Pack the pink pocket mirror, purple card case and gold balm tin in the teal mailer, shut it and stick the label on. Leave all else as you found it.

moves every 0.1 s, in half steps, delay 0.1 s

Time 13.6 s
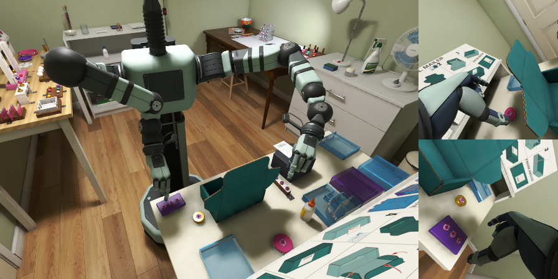C540 R467647359483597482551493414049t513497604i513581605m505537563r492534556e421553375 L559622357467590470534541585051t513504604i513418606m505463562r492466556e575573461

R522540510498494516500 L502528473496526471500
R508518507 L502530473494524472500
L502532473494524472500
L498536471494524472500
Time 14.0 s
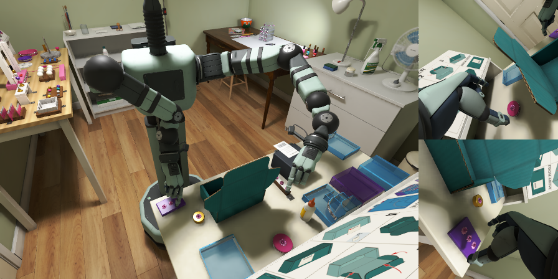C540 R472657362472594480555499416050t513497604i513581605m505537563r492534556e436558379 L561629351480594471556535575051t513504604i513418606m505463562r492466556e572571449

R497498501 L493542467494526470500
L491550462494526470500
L486556458494526470500
L480560456494524472500
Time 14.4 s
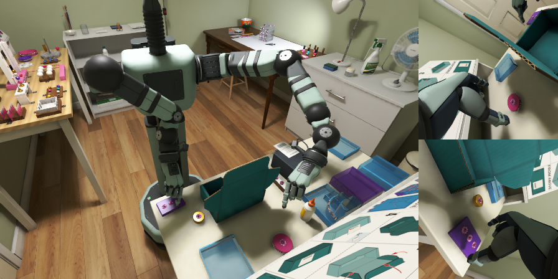C540 R472656362472594480555499417050t513497604i513581605m505537563r492534556e436558379 L561638344494595470575524561051t513504604i513418606m505463562r492466556e567573437

L479562455494524472500
L478562457494524472500
L480556462495522474500
L484544470495518479500
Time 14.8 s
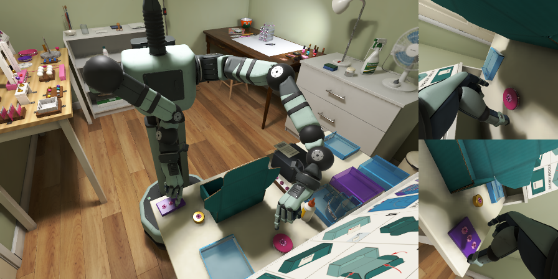C540 R472656362472594480555499417050t513497604i513581605m505537563r492534556e436558379 L558653333509593465590508544051t513504604i513418606m505463562r492466556e557582421

L488528480495512485500
L492512493
hold
hold
